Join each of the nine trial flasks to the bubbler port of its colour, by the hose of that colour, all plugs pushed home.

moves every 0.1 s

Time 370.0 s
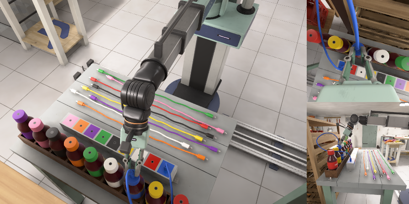C553 R483663313490582443402501518015e499618369

hold
hold
R500500500500500500512
hold
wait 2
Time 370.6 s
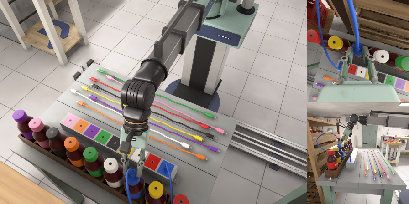C553 R483663313490582443402501518027e499618368

hold
R500500501
R500498505
R502495511
R503489524501499500500
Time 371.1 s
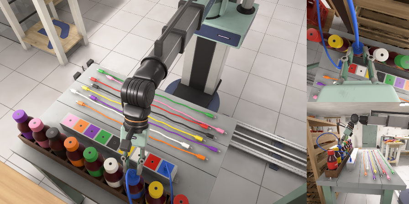C553 R484662315490582443402501518027e499617370

R506484538503498502500
R505482554508495504500
R503483567515491508500
R500487576521486510500
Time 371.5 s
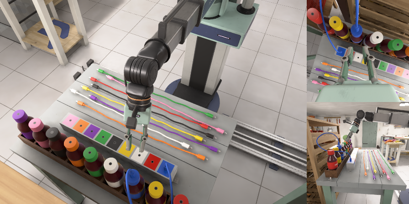C553 R485656333489587451401494511027e502611381

R497491580526483513500
R492496582528481514500
R485501581530480515500
R475506577530480515500
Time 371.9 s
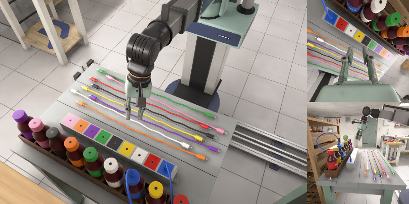C553 R482655359483596476403479485027e503605394

R464512572531480515500
R454519563531480515500
R445525554531480515500
R439529547530480515500
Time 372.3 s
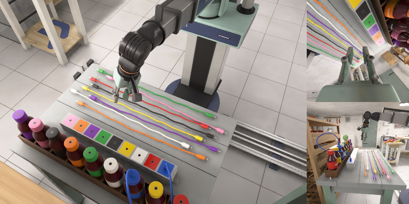C553 R468661380469595503414473456027e499609399

R436531542530480516500
R434532540530480516500
R434532538530480516500
R433532538531480516500
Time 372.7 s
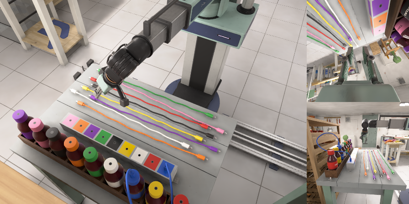C553 R446671393450583524431479431027e490623400

R433531538530480516500
R434532537529481515500
R436534536525483513500
R446540530520486510500
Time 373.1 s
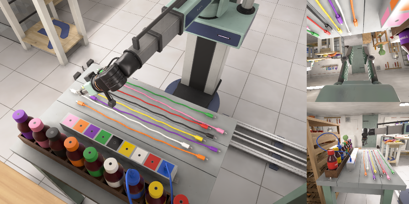C553 R425682406432564535450494414027e481640404

R464549520513490507500
R482550510508494504500
R493544503
R498530500
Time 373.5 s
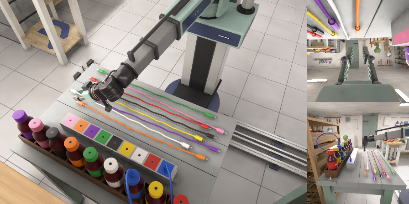C553 R419697410427558536456500410027e476657408

R499517500
hold
R500502500
hold
hold
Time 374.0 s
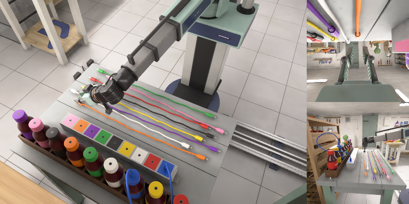C553 R418699410427558536456500410027e476661408

R499506500
R499512500
R498518499
R499520499
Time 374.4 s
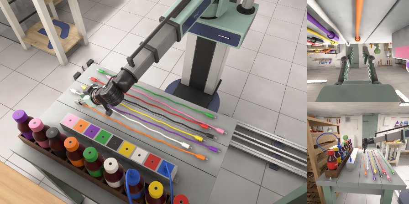C553 R418703410427558536456500410027e475664408

R499520499
R500519500499500501500
R500513500
R500507500
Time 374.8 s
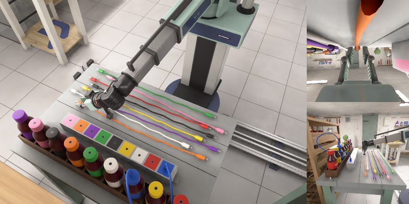C553 R418709409426557536456499410027e475669408

hold
R500501500500500499473
hold
hold
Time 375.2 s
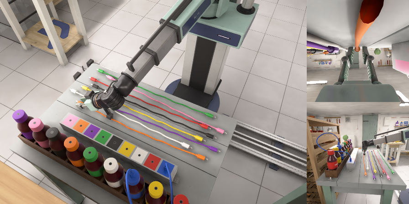C553 R418709409427558536456499410017e475670408

hold
hold
hold
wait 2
R500492500
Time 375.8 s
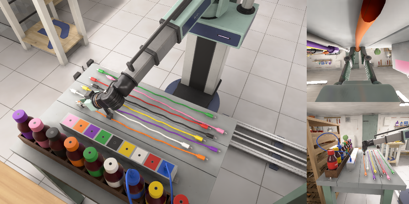C553 R418709409427558536456500410014e475669408

R500485500499501500500
R501476500495504498500
R501473499489507495500
R501471498482512491500
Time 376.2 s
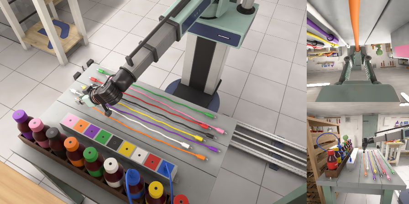C553 R418702409430563535451495413014e474663408

R502471496476516488500
R503472493473519486500
R504473491471519485500
R506474488471519485500
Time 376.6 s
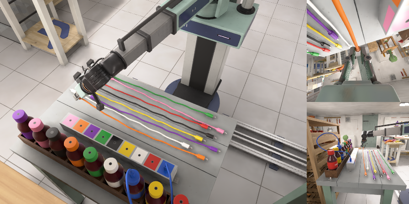C553 R419693407448581525433479429014e467646410

R506474486471519485500
R507475484471520485500
R507475482470520485500
R507477480470520485500
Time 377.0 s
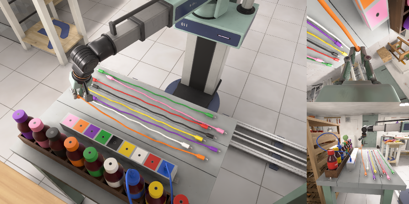C553 R422685402466594505415472455015e460632415

R508478478470519485500
R509483475470519485500
R510487473470519485500
R510494471470520485500
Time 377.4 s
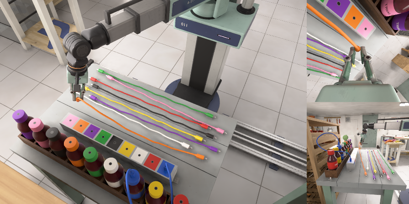C553 R425679394481596479404477484015e455625421

R509499470470519485500
R508505470471519485500
R506508471472518486500
R504512472477515488500
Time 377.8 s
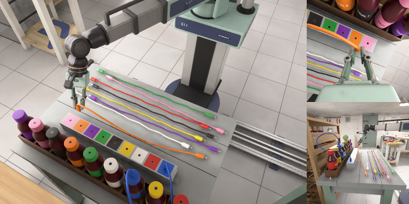C553 R427680384488587452401493510015e453630426

R501515474483511491500
R499516477
R498516481496503498500
R499511487
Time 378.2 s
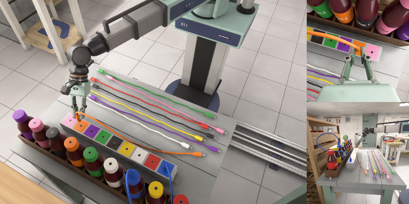C553 R427685376490581443402500518015e452637425

R499506494
hold
hold
hold
R500502500
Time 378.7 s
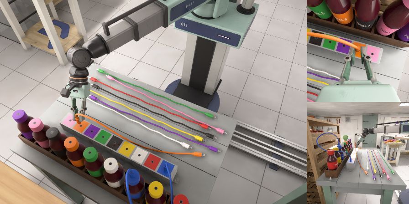C553 R427686375489581443402500518015e452638424

R500506500
R500511500
R500517500
R500520500
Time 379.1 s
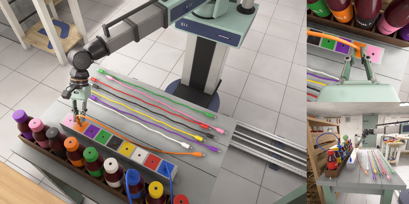C553 R427689375489582443402500518015e452641424

R499520500
R500520500
R499518500
R499515499
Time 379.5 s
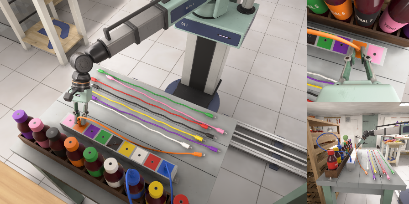C553 R427693375489580441402500518015e452645424

hold
hold
R500512499
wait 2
R499508499
R500504499
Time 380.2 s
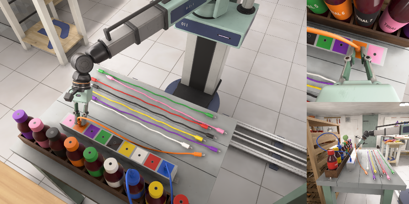C553 R427693375488580441402499519015e452646424

R500501500
R500498500
hold
hold
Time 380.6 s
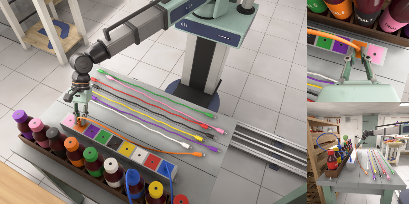C553 R427693375489581443402500518015e452644424

R500498500
hold
hold
R500500500
hold
hold
hold
R500500500500500500500
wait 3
R500500500500500500512
hold
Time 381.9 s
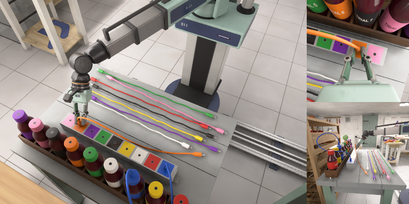C553 R427693375489582443402500518015e452644423

hold
hold
R500499502
R502495508
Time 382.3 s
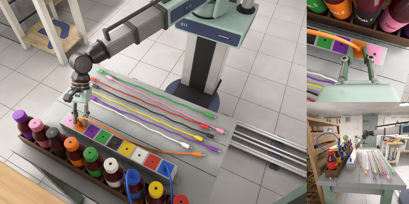C553 R427693376489582443402500518027e452644423

R504490517500500499500
R510481530502503496500
R517473537505506492500
R531462532510512486500
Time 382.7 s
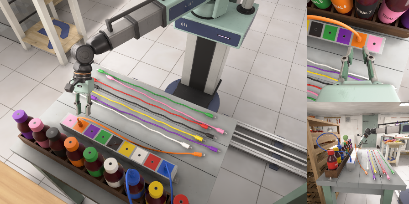C553 R430687385491584446403504522027e454639430

R545454519514516481500
R558451504517519477500
R565454493519521475500
R571464484519522474500
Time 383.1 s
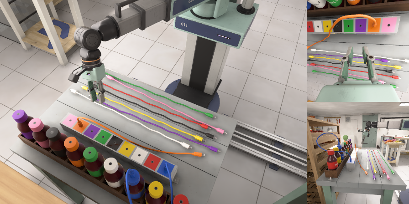C553 R449671387504593463413522544027e463622426

R575477477519522474500
R578493471519522473500
R578505468519521473500
R577513465519521473500
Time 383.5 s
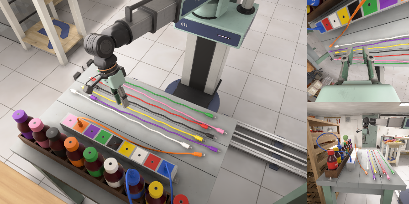C553 R473669378525595479435532569027e474616411

R577517465519521473500
R577518464519522473500
R577518464519522473500
R577518464519522473500
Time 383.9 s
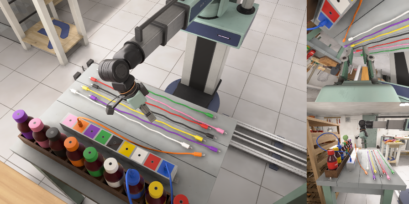C553 R498674367548587490465530589027e483624395

R577517464519522473500
R577517464519522473500
R576518463519521473500
R575519463518521474500
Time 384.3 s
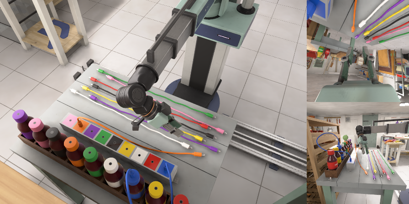C553 R523680355570571493494516599027e494636383

R569524466516519477500
R551536475512515482500
R530545485508510488500
R512545493
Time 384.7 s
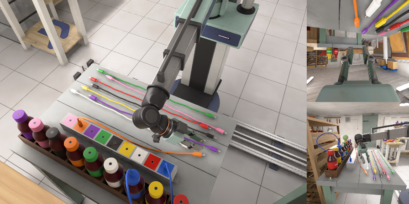C553 R539691347581558489512501599027e503652376

R504536497
R502521499
hold
hold
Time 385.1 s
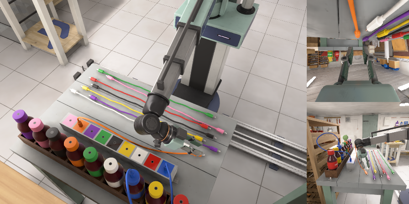C553 R539698347581557489513501599027e503661376

hold
R500502500
R500508500
R500515500
R500520500501500500500
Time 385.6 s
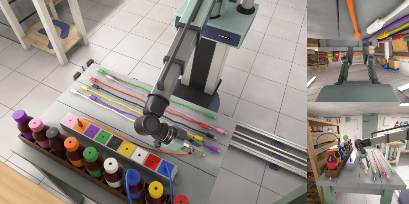C553 R540700347581557489513501599027e503663376

R500522500501501500500
R500522501
R500519501
R500513501
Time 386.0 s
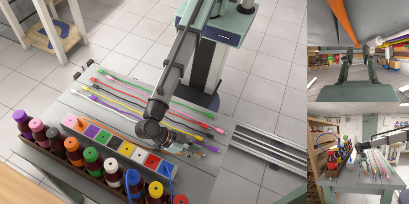C553 R540707347581557489514500599027e503669376

R500507500
hold
R500500500500500501473
R500500500
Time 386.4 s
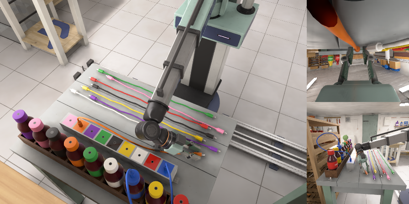C553 R539709347581557489514500599027e503670376

hold
hold
hold
hold
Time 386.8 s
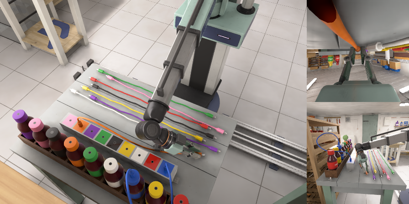C553 R540709347581558489514500599015e503670376

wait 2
R500492500
R499482500
R496466501499498503500
R490454502498497506500
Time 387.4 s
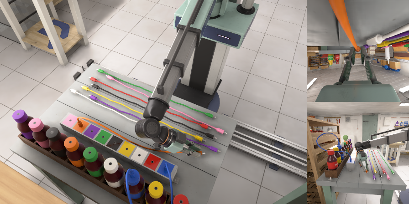C553 R539705347581558489514500599015e503666376

R477446505496494512500
R464445509495492517500
R451450512493489522500
R443455514491488526500
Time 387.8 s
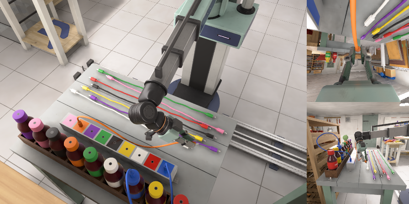C553 R529687350570570492505507600015e500645377

R439459514490486529500
R438460515490486531500
R438460514490486531500
R437460514490486531500
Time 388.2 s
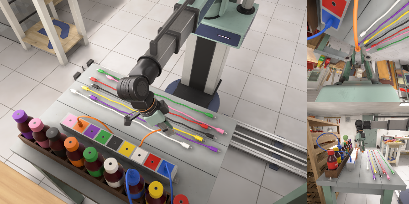C553 R509674354545589491486517598015e495624381

R437459514490486531500
R437459514490485532500
R436460512490485532500
R435462509490485532500
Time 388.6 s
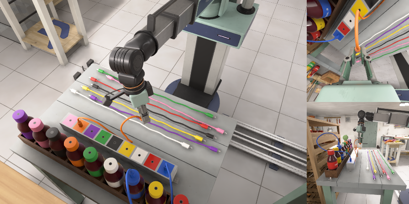C553 R489660359514598485464519591015e493608389

R432468501490486532500
R429474494490486531500
R428481483490486531500
R429489475490486530500
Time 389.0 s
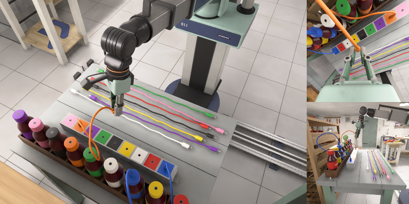C553 R466650358483595474444512582015e489601394

R430495469491488527500
R433502465492490523500
R440509465494493517500
R449516467496495512500
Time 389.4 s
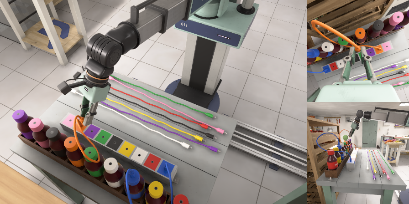C553 R444649348462585463432502574015e479605390

R462520473
R475520479
R487514488
hold
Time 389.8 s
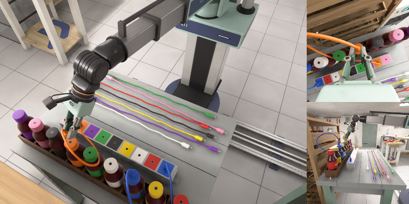C553 R434656340459582461431500572015e472612383

hold
hold
hold
hold
R500503500
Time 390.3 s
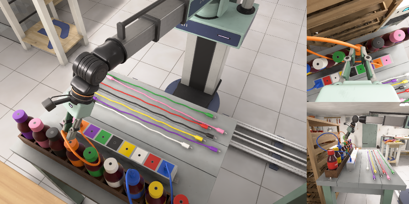C553 R433656340459582460431500572015e471612383

R500507500499500500500
R500513500
R500517500
R500520500
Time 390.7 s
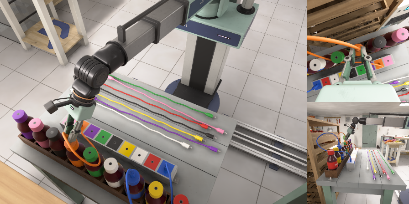C553 R433660340458582460431500572015e471615383

R500521500
R499521499
R499519499
R499513499
